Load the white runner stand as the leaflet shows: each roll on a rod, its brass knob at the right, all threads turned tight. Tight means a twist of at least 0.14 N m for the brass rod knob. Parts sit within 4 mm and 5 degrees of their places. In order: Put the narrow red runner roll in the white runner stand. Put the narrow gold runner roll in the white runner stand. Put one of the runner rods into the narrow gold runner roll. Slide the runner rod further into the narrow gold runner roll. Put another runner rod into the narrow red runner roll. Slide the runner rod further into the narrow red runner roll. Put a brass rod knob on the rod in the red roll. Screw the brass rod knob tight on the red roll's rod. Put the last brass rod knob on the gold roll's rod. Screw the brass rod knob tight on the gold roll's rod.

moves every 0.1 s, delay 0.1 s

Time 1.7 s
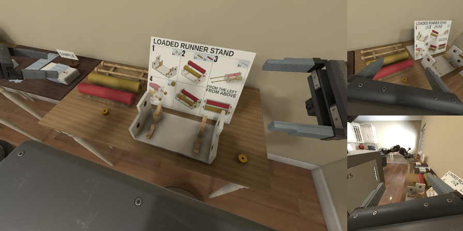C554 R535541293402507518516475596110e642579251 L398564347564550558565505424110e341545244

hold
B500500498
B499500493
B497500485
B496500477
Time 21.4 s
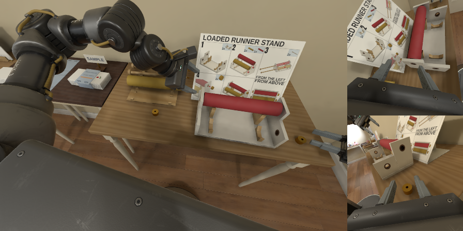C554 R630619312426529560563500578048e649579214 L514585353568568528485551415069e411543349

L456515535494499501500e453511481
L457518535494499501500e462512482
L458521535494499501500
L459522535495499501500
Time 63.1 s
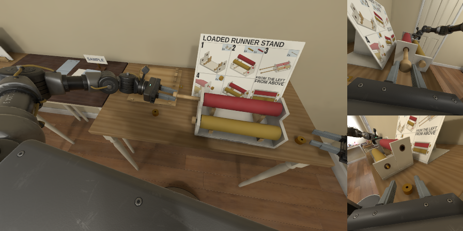C554 R630619312426529560563500578048e649579214 L500608355597516482481501402030e382572332

L534500493
L531500494499500499500
L523500495e518505508
L514500497e511501505
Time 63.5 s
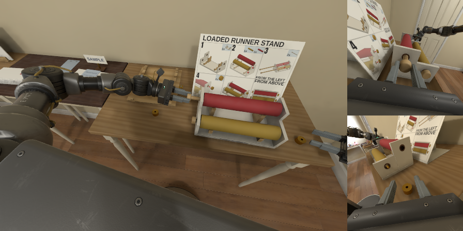C554 R630619312426529560563500578048e649579214 L515609352597515481481500402030e392576338

hold
L501500499
L500500500
hold
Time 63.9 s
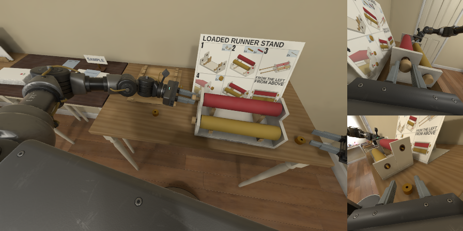C554 R630620312426529560563500578048e649579214 L518609352597515482481500402030e395576339

hold
L500499500500500499500
L500500500500500498500
L502500499
L504500499
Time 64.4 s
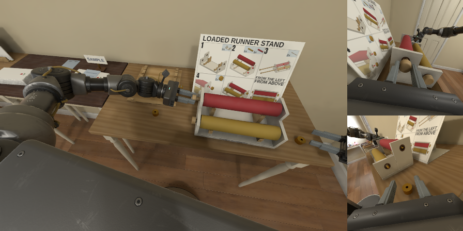C554 R630620312426529560563500578048e649579214 L519609352597514481481500402030e395577339

L504500499
L504500499
L505499499
L505499499
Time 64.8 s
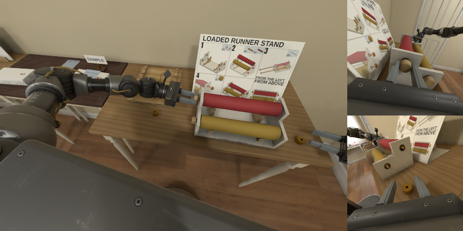C554 R630620312426529560563500578048e649579214 L521609351597514481481500402030e396578339

L505500499
L504500499
hold
L501499500
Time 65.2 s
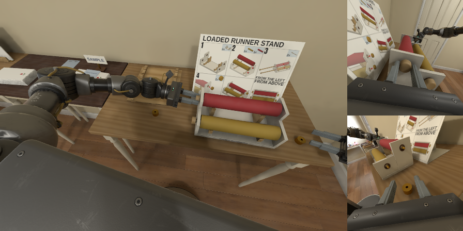C554 R630620312426529560563500578048e649579214 L522609351597514481481500402030e398578340

L500500500
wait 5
L500499500500500500513
hold
hold
